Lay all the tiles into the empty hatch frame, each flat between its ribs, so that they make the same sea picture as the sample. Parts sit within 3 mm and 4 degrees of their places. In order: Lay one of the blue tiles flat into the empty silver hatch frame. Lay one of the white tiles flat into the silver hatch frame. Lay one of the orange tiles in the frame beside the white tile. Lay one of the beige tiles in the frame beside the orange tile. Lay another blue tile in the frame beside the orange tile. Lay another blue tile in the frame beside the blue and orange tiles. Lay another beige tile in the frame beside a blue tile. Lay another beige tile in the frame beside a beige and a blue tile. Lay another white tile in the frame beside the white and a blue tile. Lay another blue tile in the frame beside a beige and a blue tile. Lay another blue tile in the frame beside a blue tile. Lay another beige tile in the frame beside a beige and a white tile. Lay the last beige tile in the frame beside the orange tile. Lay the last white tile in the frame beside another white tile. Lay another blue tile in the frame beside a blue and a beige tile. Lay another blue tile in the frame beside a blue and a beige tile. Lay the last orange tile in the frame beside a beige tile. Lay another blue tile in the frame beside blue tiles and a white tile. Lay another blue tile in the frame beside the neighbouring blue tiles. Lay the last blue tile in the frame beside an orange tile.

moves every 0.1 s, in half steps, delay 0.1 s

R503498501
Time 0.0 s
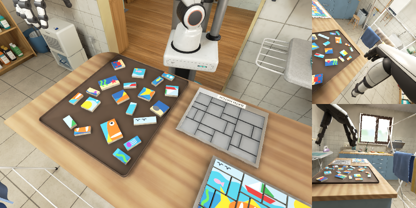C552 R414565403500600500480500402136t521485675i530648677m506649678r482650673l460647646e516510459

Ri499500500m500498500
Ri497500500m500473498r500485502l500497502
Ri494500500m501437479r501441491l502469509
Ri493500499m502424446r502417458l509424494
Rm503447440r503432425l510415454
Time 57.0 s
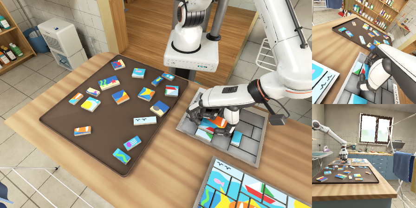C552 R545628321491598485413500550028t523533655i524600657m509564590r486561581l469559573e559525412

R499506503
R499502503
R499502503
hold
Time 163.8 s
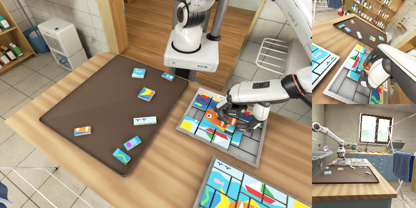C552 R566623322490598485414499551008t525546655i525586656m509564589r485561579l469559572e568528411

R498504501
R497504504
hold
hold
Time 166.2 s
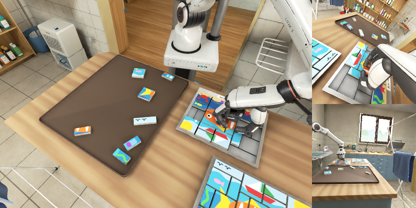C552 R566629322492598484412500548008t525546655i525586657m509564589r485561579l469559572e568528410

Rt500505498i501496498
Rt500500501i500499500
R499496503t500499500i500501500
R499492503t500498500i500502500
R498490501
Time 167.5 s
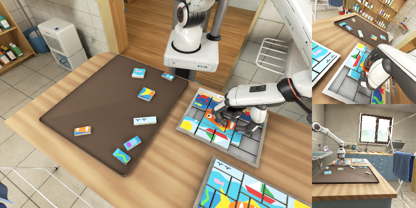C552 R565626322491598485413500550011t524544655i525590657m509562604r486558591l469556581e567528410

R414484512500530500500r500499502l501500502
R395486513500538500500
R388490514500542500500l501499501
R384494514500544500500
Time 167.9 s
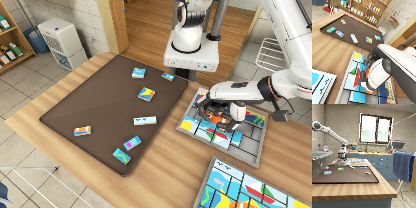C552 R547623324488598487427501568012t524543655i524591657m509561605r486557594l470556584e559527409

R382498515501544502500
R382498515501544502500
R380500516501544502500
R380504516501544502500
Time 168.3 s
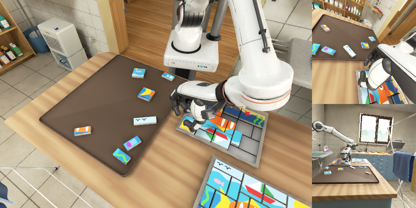C552 R521622327485598491453501588012t524543655i524591657m509562605r486557594l470555584e547529405

R395508513500538500500
R407510511500534500500
R433512509499524503500
R456512507499516503500
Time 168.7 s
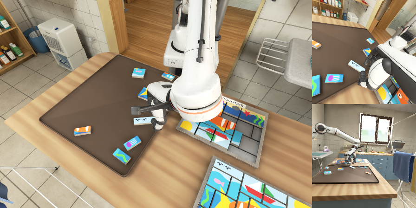C552 R497624330484599497482500598012t524543655i524591657m509562605r486557594l470555584e535535400

R479510504
R490506503501502502500
R498504501
hold
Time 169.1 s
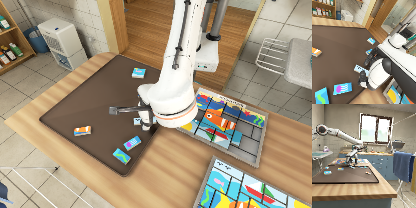C552 R490626331483598498490500600012t524543655i524591657m509562605r486557594l470555584e531538398

hold
hold
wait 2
R502498504
hold
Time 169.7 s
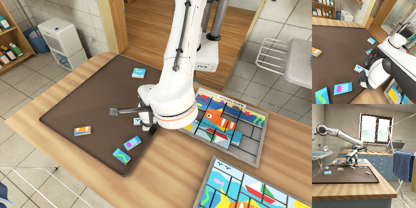C552 R490627331482598498490500600012t524543655i524591657m509562605r486557594l470555584e531539398

R501498502
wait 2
R501504502
R502508504
R500512504
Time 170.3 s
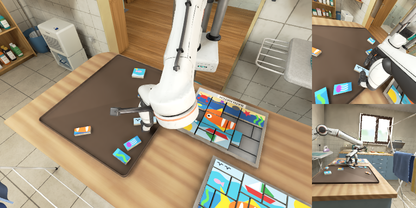C552 R491627331482598498490500600012t524543655i524591657m509562605r486557594l470555584e531539398

R499512503
R499510503
R501506502
hold
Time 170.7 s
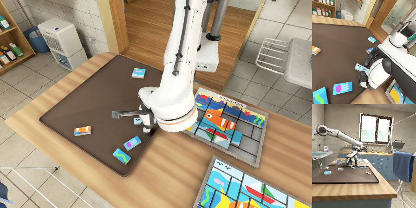C552 R491630331482598498490500600012t524543655i524591657m509562605r486557594l470555584e531539397

hold
R499498503t500503500i500497500
Rt500505500i501495500
Ri501495500
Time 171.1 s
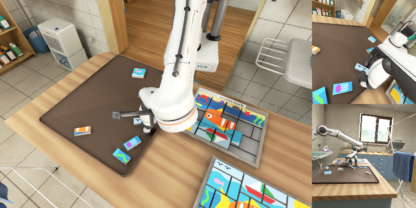C552 R491630331482598498490500600010t524544655i525590657m509562605r486557594l470555584e531539397

Rt500503500i501495500
Rt500498499i500499499
Rt500501498i500496498m500500499r500501498l500501499
Rt501505497i501493496m500500495r500500496l501500496
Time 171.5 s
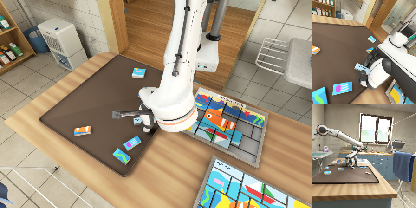C552 R491630331482598498490500600007t524546654i525586657m509562605r486557594l470555584e531539397

Rt501508497i501492496r500500496l501501496
Rm500500495r500500496l501501496
Rt501509497i502491497m500500496r500500496l501501496
Ri502491496m500500496r500501496
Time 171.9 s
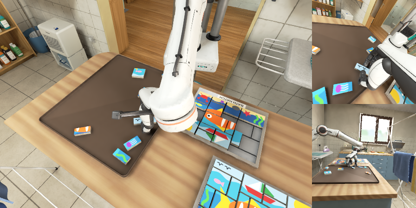C552 R491630331482598498490500600007t525545654i525586656m509562600r486557589l470556580e531539397

Rm500500496r500501496l500501497
Rm500500496r500501496l500501497
R499496503m500500496r500501496l500501497
R499484503m500501496r500501497l500501497
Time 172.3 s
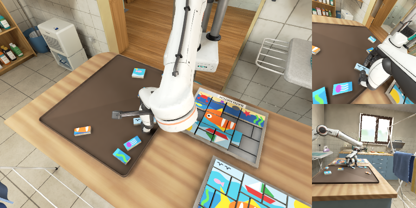C552 R491630331482598498490500600007t525546655i526585657m509562594r486558583l470558575e531539397

R501470502m500501497r499501497
R508464498500494500500
R515468495500486500500m500501498r499502499l500501499
R531474491500474500500
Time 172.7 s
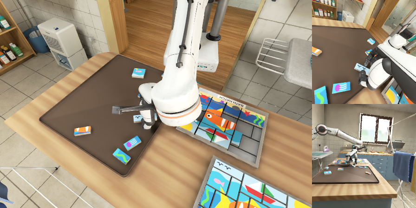C552 R491625331483598498488500599007t525545655i526585657m509563590r486559580l469559573e532538398

R545480486500460500500
R560486481498446501500
R567492477498438501500
R574496474500434500500
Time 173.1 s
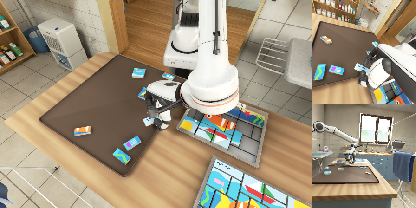C552 R503621327484598491454500589007t525545655i526585657m509564589r485560580l469560572e539531403

R572496474500434500500
R572498474500434500500r500501499
R572498474500432500500
R572498474497432499500
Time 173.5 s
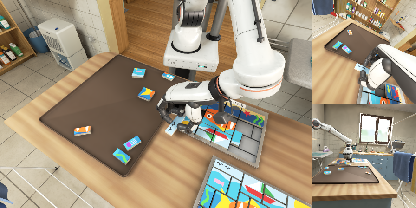C552 R519621320490598486416499555007t525545655i526585657m509564589r486561580l469560572e548524411

R572496474497434499500
R570496475499434498500
R570498474499432498500
R570498474499432498500
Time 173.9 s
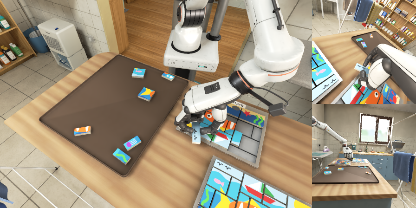C552 R536621313498599483400499506007t525545655i526585657m509564589r486561579l469560572e553518420

R569496472497434499500
R570496471496432497500
R571496473498432496500
R569498472499436498500
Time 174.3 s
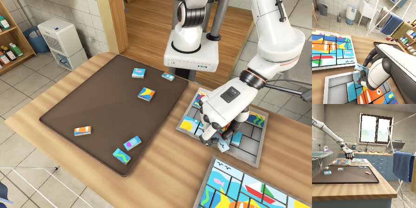C552 R552621307507599484410499456007t525545655i526585657m509564589r486561579l469560572e554514427

R569500472497436499500
R557502475498444496500
R544504480498454496500
R530506485496468497500
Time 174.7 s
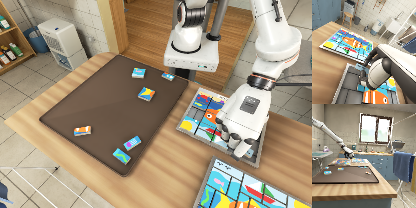C552 R567622301512599490439499421007t525545655i526585657m509564589r486561579l469560572e554514428

R518508491496480497500
R505508497
R497508499
R496504502
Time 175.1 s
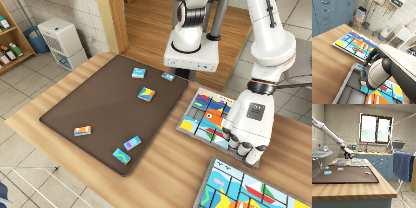C552 R571624299514599490450499413007t525545655i526585657m509564589r486561579l469560572e554514426

R496502502
R496500502499500498500
hold
hold
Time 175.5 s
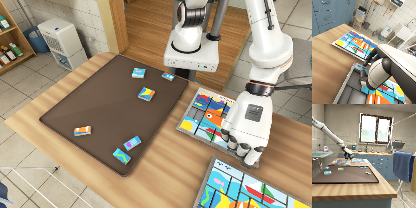C552 R571626299515598490450499413007t525545655i526585657m509564589r486561579l469560572e554515426

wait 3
R497496504
hold
R497496504
hold
hold
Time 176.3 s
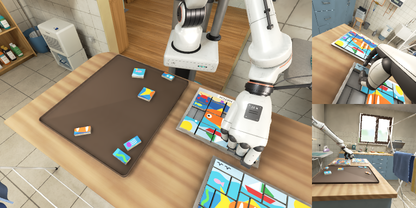C552 R570625299515598490450499413007t525545655i526585657m509564589r486561579l469560572e554514426

hold
R498502501
R498506501
R499508503
R499508503
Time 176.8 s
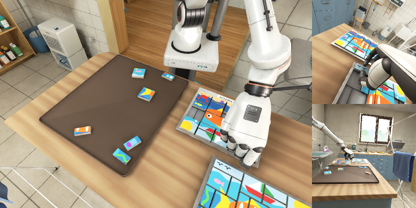C552 R570626299515598490450499413007t525545655i526585657m509564589r486561579l469560572e554515426

R499508503
R499506503
R499504503
R499502503
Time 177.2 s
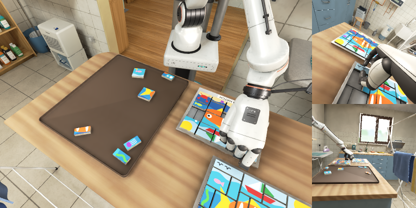C552 R571629299515598490450499413007t525545655i526585657m509564589r486561579l469560572e554515425

hold
hold
hold
Rt500505498i500495498
Rt500501500i500499500
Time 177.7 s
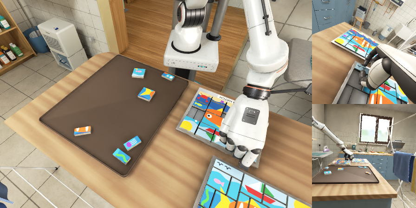C552 R571629299515598490450499413007t525545655i526585657m509564589r486561579l469560572e554515425

Rt500499500i500501500
Rt500498500i500502500
hold
Rt500499500i500502500m500499506r500500504l501498505
R498496501m500499508r500498505l500498504
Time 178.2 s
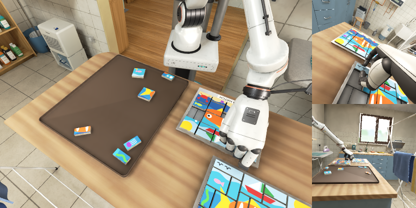C552 R571629299515598490450499413010t525544655i525587657m509564589r486561579l469560572e554515425

R498488501t500501500i500501500m499501510r500497510l501497508
R499486503m499500509l500500505
Rm500499507r500500505l500501504
Rm500500503r500500503l501500502
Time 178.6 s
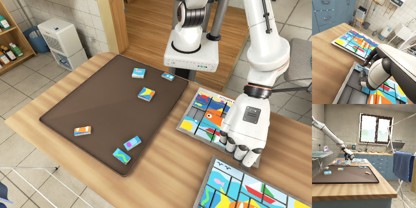C552 R571627299515598490450499413010t525544655i525588657m509563600r486558589l469557580e554515425

Rm500500503r500500503l501500502
Rl501499502
R493494504500504500500t500498500i499502500r500499502
R484486504500510500500l500499501
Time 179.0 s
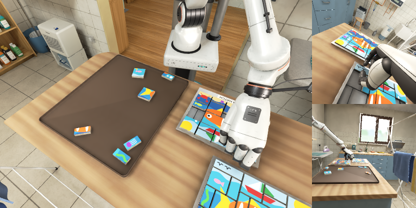C552 R571627299515598490450499413009t525545655i525589657m509562605r486558593l469557583e554515425

R469480505500518500500l500499501
R448480508500532500500
R429484511500546500500
R411486514500558500500l501500501
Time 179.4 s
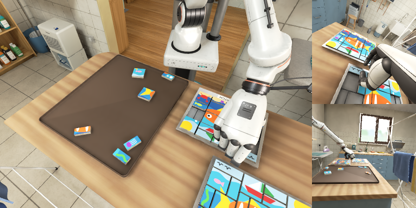C552 R566625299514598489441499419012t525543655i525590657m509562605r486557594l469556584e553514427

R402490514501564502500
R396494512501566502500
R396498512501566502500
R396498512501568502500
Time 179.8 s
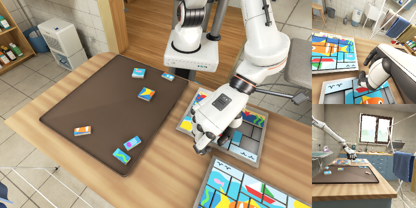C552 R543622302508598483409500458012t525543655i525591657m509562605r486557594l470556585e552515424

R396498512503568501500
R396500512503566501500
R396500512502568504500
R396500512502568504500
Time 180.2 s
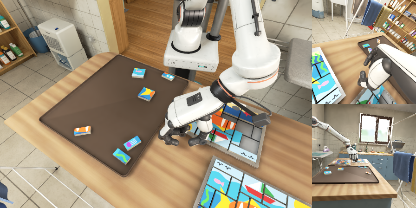C552 R520622305500598481400501508012t525543655i525591657m509562605r486557594l470556585e548521415

R395500511501568502500
R397504510501566502500
R402508510501564502500
R417514509502554499500
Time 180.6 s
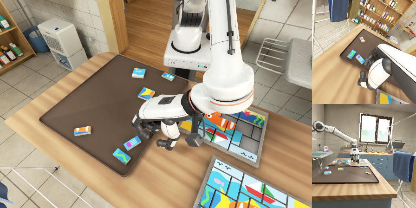C552 R497622307490598484417501556012t525543655i525591657m509562605r486557594l470556585e541532402

R435514508500542500500
R458514506501526502500
R477512503501514502500
R489510501
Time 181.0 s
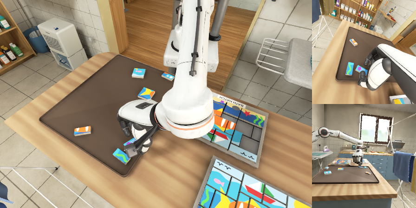C552 R482625309486598489440501580012t525543655i525591657m509562605r486557594l470556585e533544393

hold
R501502502
hold
hold
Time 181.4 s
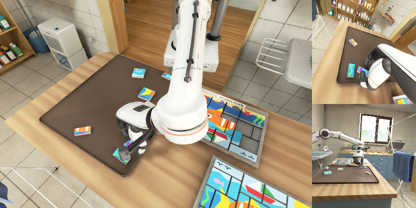C552 R481627309485598489441500581012t525543655i525591657m509562605r486557594l470556585e532546392

hold
hold
hold
R501498502
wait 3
R502504504
R502508504500502500500
R499512503
